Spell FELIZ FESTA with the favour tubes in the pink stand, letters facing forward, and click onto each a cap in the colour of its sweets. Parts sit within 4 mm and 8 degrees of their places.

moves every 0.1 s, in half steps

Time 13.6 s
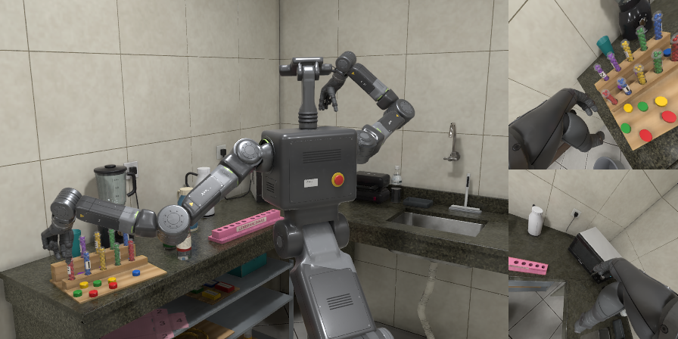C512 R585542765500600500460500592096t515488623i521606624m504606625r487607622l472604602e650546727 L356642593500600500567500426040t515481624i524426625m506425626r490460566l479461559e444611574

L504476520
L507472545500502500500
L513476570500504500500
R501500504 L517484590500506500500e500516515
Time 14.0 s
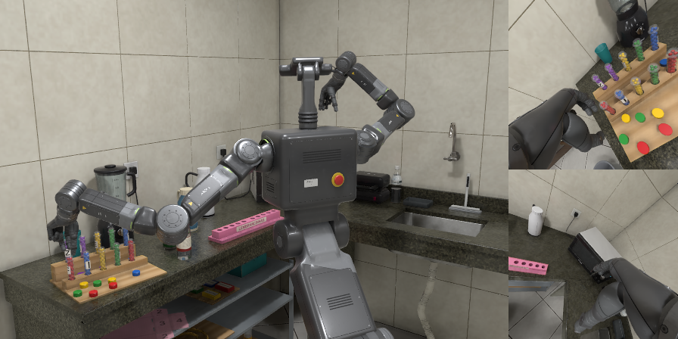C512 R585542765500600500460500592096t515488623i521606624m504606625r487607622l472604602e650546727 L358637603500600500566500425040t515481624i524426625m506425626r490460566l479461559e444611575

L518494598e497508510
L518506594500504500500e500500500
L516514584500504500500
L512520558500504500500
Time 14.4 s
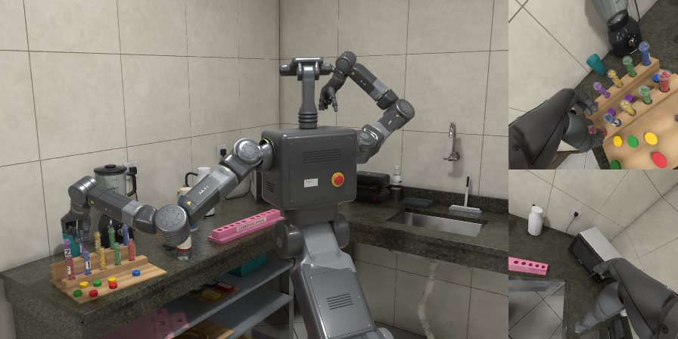C512 R585542765500600500460500592096t515488623i521606624m504606625r487607622l472604602e650546727 L361639620500600499564499423040t515481624i524426625m506425626r490460566l479461559e444611576

L505522535
L504516516
hold
L501500502
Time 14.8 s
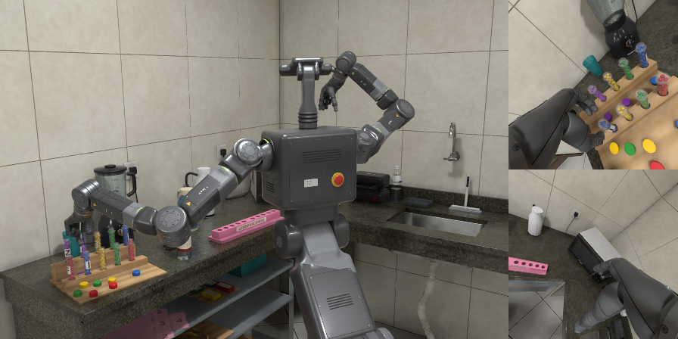C512 R585542765500600500460500592096t515488623i521606624m504606625r487607622l472604602e650546727 L361642623500600500563499423040t515481624i524426625m506425626r490460566l479461559e444612576

hold
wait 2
L501512502
L499526503501500502500
L499540503e507506497
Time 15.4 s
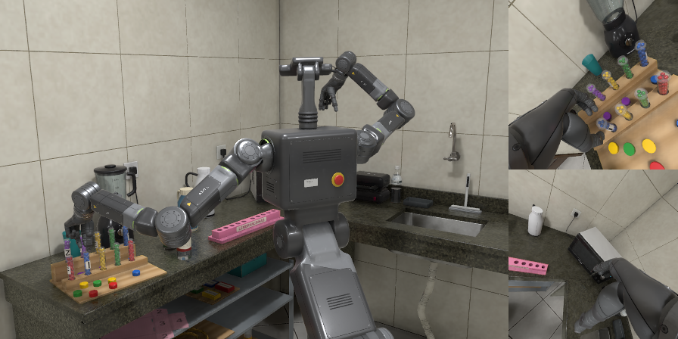C512 R585542765500600500460500592096t515488623i521606624m504606625r487607622l472604602e650546727 L361644623500600500563500423040t515481624i524426625m506425626r490460566l479461559e444613576

L500542504e507498491
L501540502e505498491
L501534502
L501520502
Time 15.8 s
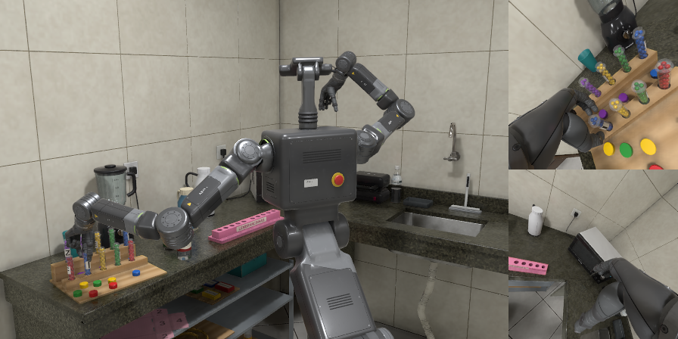C512 R585542765500600500460500592096t515488623i521606624m504606625r487607622l472604602e650547727 L361653623500600500563500423040t515481624i524426625m506425626r490460566l479461559e446613575

hold
hold
hold
Lt500496500i500504500m500506499
hold
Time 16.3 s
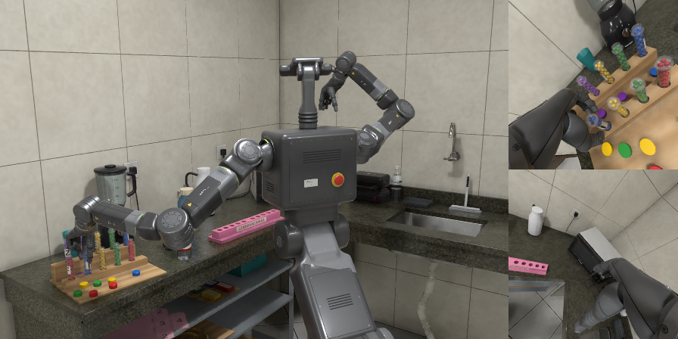C512 R585542765500600500460500592096t515488623i521606624m504606625r487607622l472604602e650546727 L361654623500600500563500423036t515479624i524428625m506428625r490460566l479461559e446614575

Lt500496500i500504500m500506499
Lt500497500i500504500m500505500
Lt500497500i500504500m500504500
Li500504500m500504500
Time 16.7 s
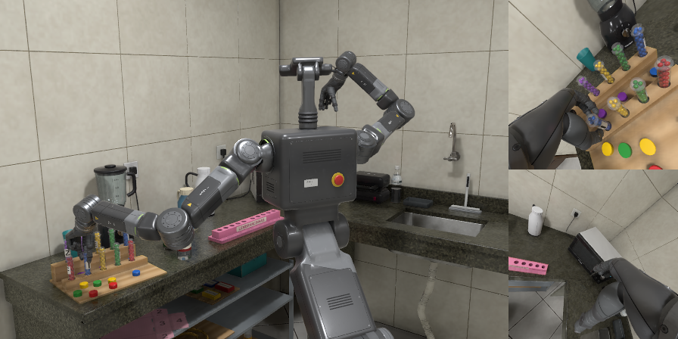C512 R585542765500600500460500592096t515488623i521606624m504606625r487607622l472604602e650546727 L361654623500600500563500423026t515475624i524433625m506435625r490460566l479461559e446614575

Lt500497500i500504500m500504500
Lt500497500i500504500m500504500
Lt500497500i500504500m500504500
Lt500497500i500504500m500504500
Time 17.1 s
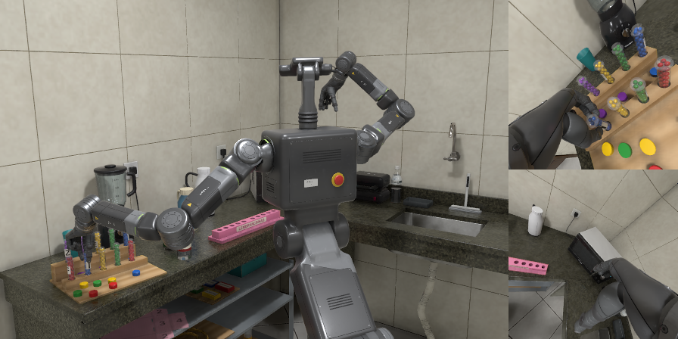C512 R585542765500600500460500592096t515488623i521606624m504606625r487607622l472604602e650546727 L361654623500600500563500423018t515472624i524438625m506439625r490460566l479461559e446614575

Lt500497500i500504500m500504500
Lt499496500i500504500m500505500
Lt499501500i500505500m500499500
Lt500496499i499501499m500501499r500500499
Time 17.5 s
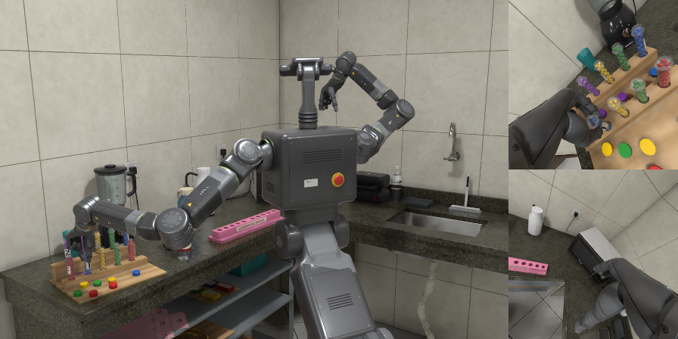C512 R585542765500600500460500592096t515488623i521606624m504606625r487607622l472604602e650546727 L361654623500600500563500423016t515472625i524441626m506441626r490460566l479461559e446614575

Lt501491498i499502499m500504498r500500497l500500499
Lt502487497i499503499m500505498l500500497
L501490502t501491498i499503499m500504498r500500497
L501472502i499505498m500505498r500500497l501499497
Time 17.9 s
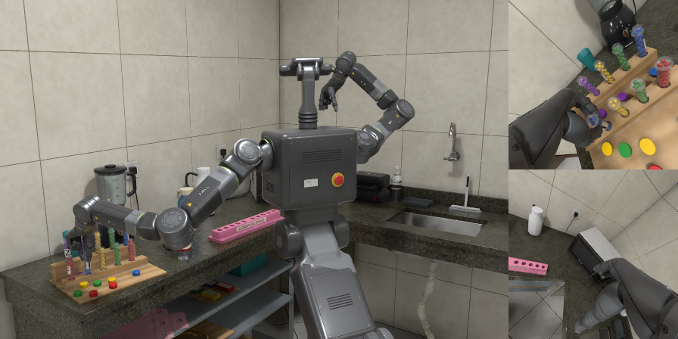C512 R585542765500600500460500592096t515488623i521606624m504606625r487607622l472604602e650546727 L361653623500600500563500423014t516470624i523440625m506441625r490460563l479461556e446614575

L501452504r500500497
L501438504499502498500t500491498r500500497l501499498
L506420510r500500497l500500498e486478497
L515404522e486476497
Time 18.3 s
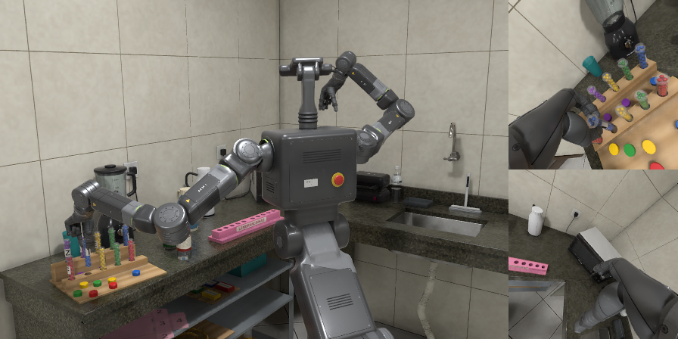C512 R585542765500600500460500592096t515488623i521606624m504606625r487607622l472604602e650546727 L361642623500600500563500422014t516470624i523441625m506441625r490460560l479460554e444610574

L530394537r500499497l500500498e486476497
L546398557t501489497m500506498l500499498e487478499
L561410572500502500500t501488497i499505499e486480502
L570426584t501487496m499507497r499499499l500499499e484482504
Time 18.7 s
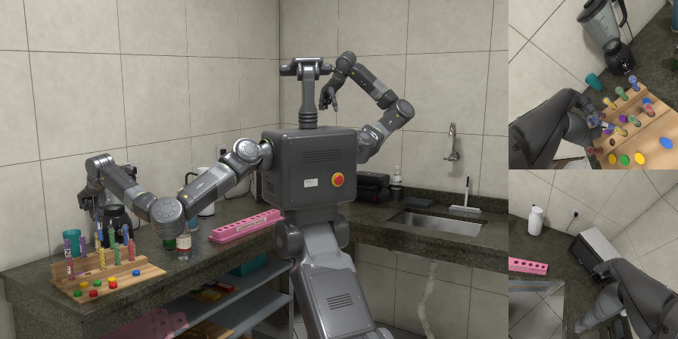C512 R585542765500600500460500592096t515488623i521606624m504606625r487607622l472604602e650546727 L370622633500600500562500422014t516470624i523440625m507441625r490459557l479459552e441605574

L578440592i499506498e482484509
L582454596499502498500r500499499e479482513
L585462599e474478517
L587472599500504500500e471472518
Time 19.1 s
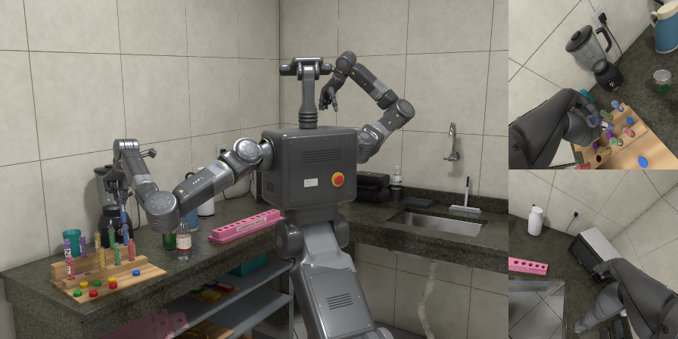C512 R585542765500600500460500592096t515488623i521606624m504606625r487607622l472604602e650546727 L388612654500600500561500421013t516469624i524440625m506442625r490458556l478458551e437601576

L589476598r499499499e466466522
L591482599502504499500
L591484599e455428529
L591490597501502497500
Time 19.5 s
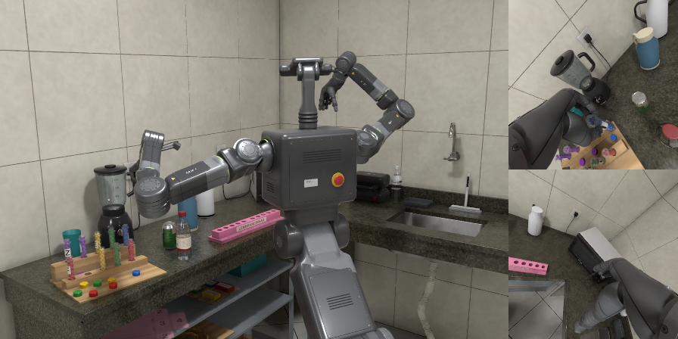C512 R585542765500600500460500592096t515488623i521606624m504606625r487607622l472604602e650546727 L406608674499600500560500420013t516469624i524440625m506442625r489457556l478458551e429592581

L594494596
R501500502 L594496594502502499500
L596498595
L596500595500502500500
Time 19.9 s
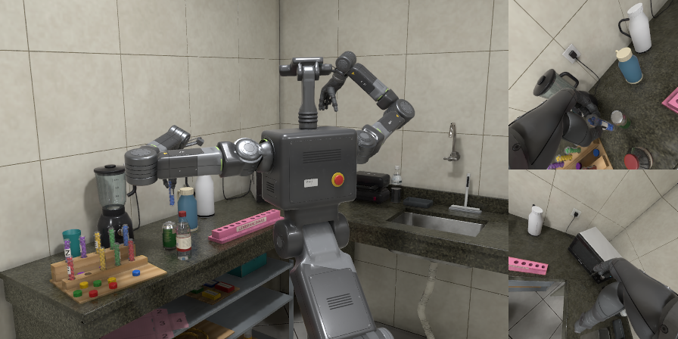C512 R585542765500600500460500592096t515488623i521606624m504606625r487607622l472604602e650546727 L425608693499600500559500419013t516469624i524441625m506442625r489457556l478458551e419571594

L597504592499502498500e471402621
L599506590501502497500e486414631
L601510591501504497500e499424643
L598512588
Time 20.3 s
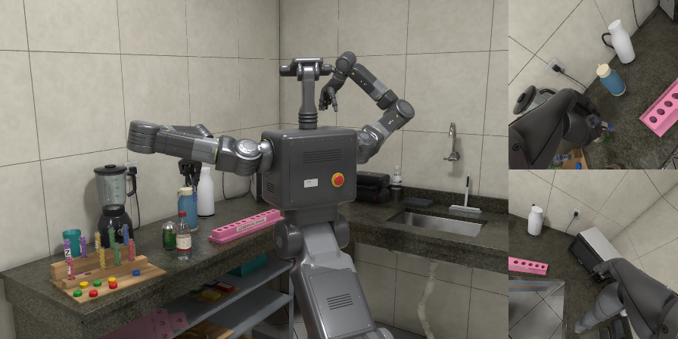C512 R585542765500600500460500592096t515488623i521606624m504606625r487607622l472604602e650547727 L445610711500600499557499418013t516469624i524441625m506442625r489457556l478458551e416552621

L599514585502502499500t500488496r500499500
L600522583502502499500
L597528582e546476641
L597538580502502499500e557486637
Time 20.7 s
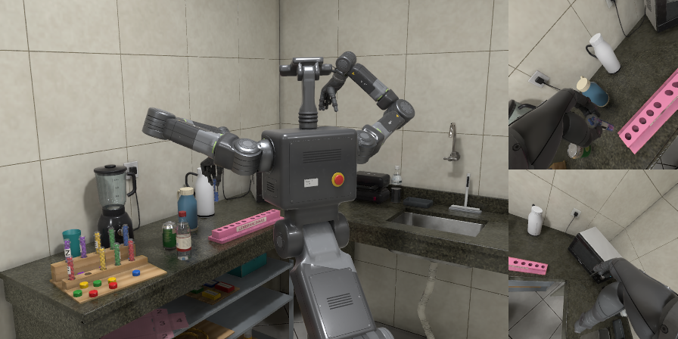C512 R585542765500600500460500592096t515488623i521606624m504606625r487607622l472604602e650546727 L465615728500600499556499417013t515470624i524441625m506442625r490457556l478458551e422545650

L593550577
L586564569500504500500
L572574555
L553582541
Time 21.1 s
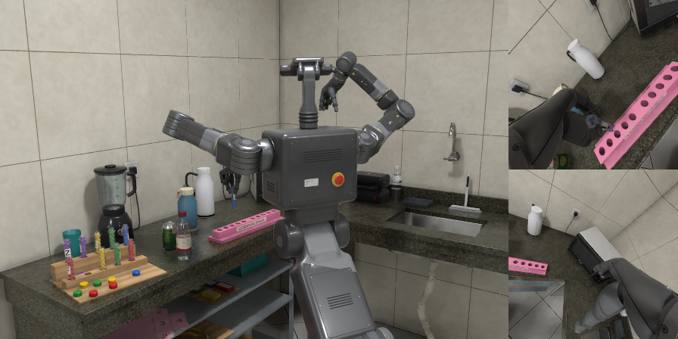C512 R585542766500600500460500592096t515488623i521606624m504606625r487607622l472604602e650546727 L482629741500600499554499416013t515470624i524441625m506442625r490457556l478458551e435549674

L531578524e531544550
L513560510
L503536501
L499516496
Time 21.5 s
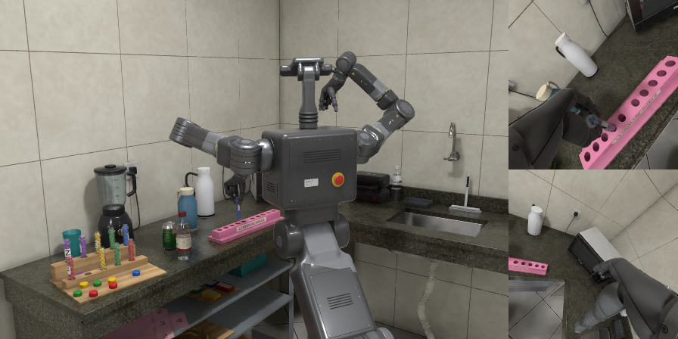C512 R585542765500600500460500592096t515488623i521606624m504606625r487607622l472604602e650546727 L485640744500600499554499416013t515470624i524441625m506442625r490457556l478458551e439557682

hold
hold
hold
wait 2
L496498495
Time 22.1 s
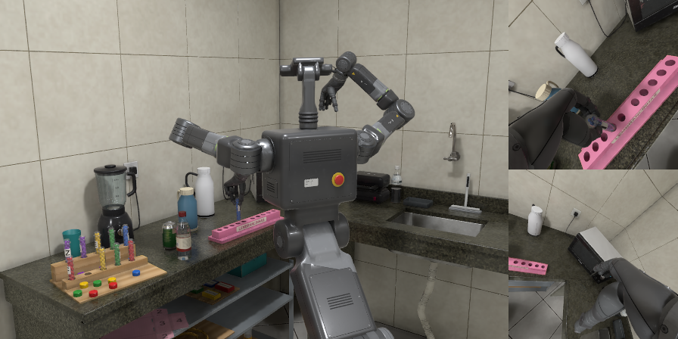C512 R585542765500600500460500592096t515488623i521606624m504606625r487607622l472604602e650546727 L485640744500600499554499416013t515470624i524441625m506442625r490457556l478458551e439557682

hold
L498498494
hold
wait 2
L498508501503506501500
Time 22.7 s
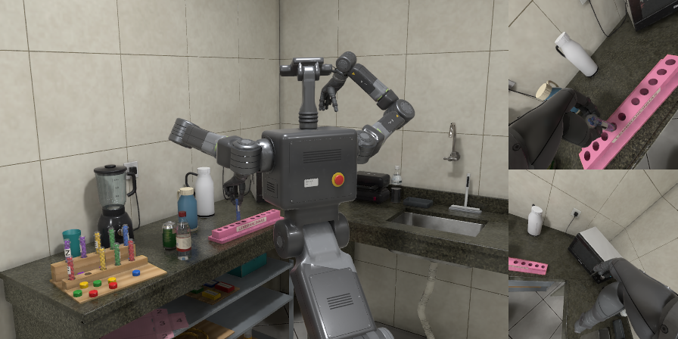C512 R585542765500600500460500592096t515488623i521606624m504606625r487607622l472604602e650546727 L484640743500600499554499416013t515470624i524441625m506442625r490457556l478458551e439557681

L498520505503510501500
L497532503503510501500
L498538501
L499540498e506524509
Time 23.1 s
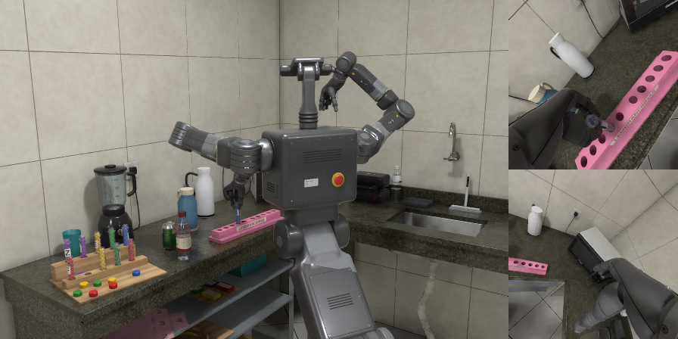C512 R585542765500600500460500592096t515488623i521606624m504606625r487607622l472604602e650546727 L484646744500600501550501413013t515470624i524441625m506442625r490457556l478458551e439561682

L499534498e508516510
L499520498e501510504
hold
Lt499488497
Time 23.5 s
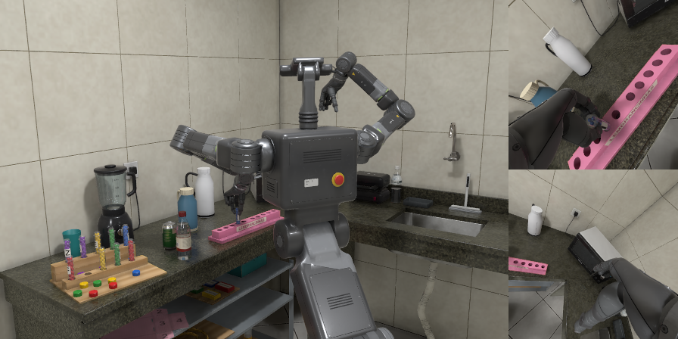C512 R585543766500600500460500592096t515488623i521606624m504606625r487607622l472604602e650547727 L484651745500600501549501413013t515470624i523441625m506442625r490457556l478458551e439564683

hold
hold
L499500498t500494499i500503500m500503499
Lt501500500i500499500m500501500
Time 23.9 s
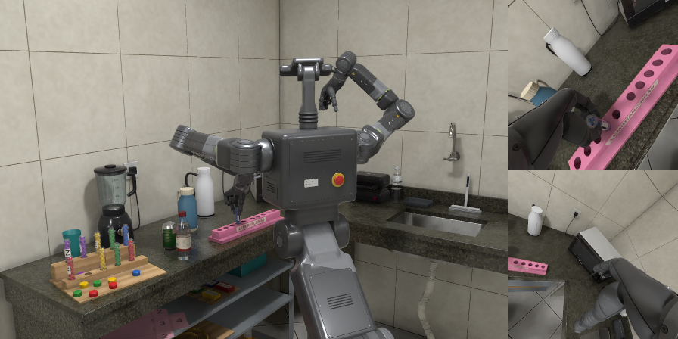C512 R585542765500600500460500592096t515488623i521606624m504606625r487607622l472604602e650547727 L484651744500600501550501413014t515470624i524441625m506442625r490457556l478458551e439564683

L499502498t501501500m500499500
Lt500501500i500498500m500498500
Lt500502500i500498500m500497500
L499494498t500502500i500497500m500497500
